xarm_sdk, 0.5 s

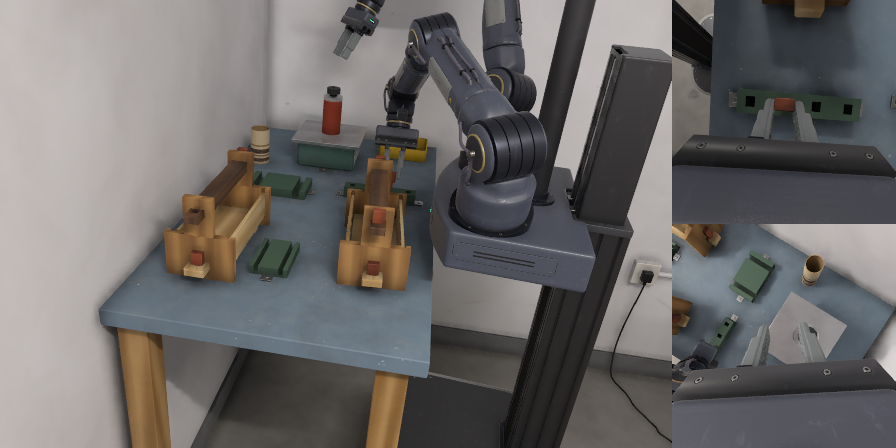R 508 -394 333, 37 34 -86, 67 -75 0, 36. L 307 -211 74, -4 44 -90, 100 10 0, 23. Base. Camera 128 1218 647, 19 -87 -46, -97 -25 7
right.set_servo_cartesian([508.4, -393.8, 333.3, -179.8, -30.3, 41.7])
right.set_gripper_position(278)
left.set_servo_cartesian([306.7, -211.2, 73.8, 179.7, -25.9, 95.6])
left.set_gripper_position(178)
base.move(0.0, 0.0, 0.0)

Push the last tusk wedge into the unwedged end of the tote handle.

left.set_servo_cartesian([319.2, -188.9, 102.7, 172.6, -20.1, 113.2])
left.set_gripper_position(2)
